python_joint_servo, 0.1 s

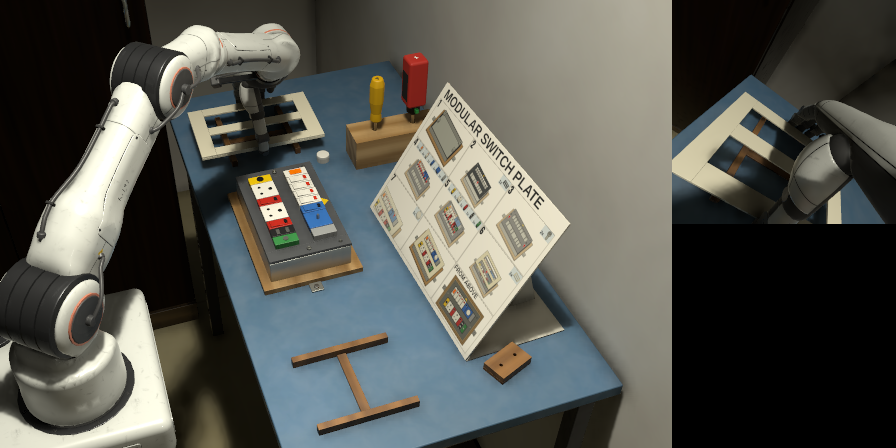R joints -49 54 64 28 45 -79, 493 656 39, 0 0 -100, 0 100 0, 136, tips 23 -23 171, 30 160 169, 6 160 172, -18 160 167, -40 151 142. Torso joints 496. Base. Camera 189 -878 1155, 23 70 -67, 95 -31 -1
arm.servo_j([-0.853, 0.946, 1.118, 0.484, 0.789, -1.384])
arm.gripper.move(0.136)
arm.move_thumb(0.023, -0.023, 0.171)
arm.move_index(0.030, 0.160, 0.169)
arm.move_middle(0.006, 0.160, 0.172)
arm.move_ring(-0.018, 0.160, 0.167)
arm.move_little(-0.040, 0.151, 0.142)
torso.move(0.496)
base.move(0.000, 0.000, 0.000)

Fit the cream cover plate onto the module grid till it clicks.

arm.servo_j([-0.849, 0.880, 1.186, 0.475, 0.759, -1.328])
arm.move_thumb(0.020, 0.017, 0.176)
arm.move_index(0.030, 0.138, 0.176)
arm.move_middle(0.006, 0.144, 0.175)
arm.move_ring(-0.018, 0.153, 0.169)
arm.move_little(-0.040, 0.152, 0.142)
base.move(0.000, 0.000, -0.001)
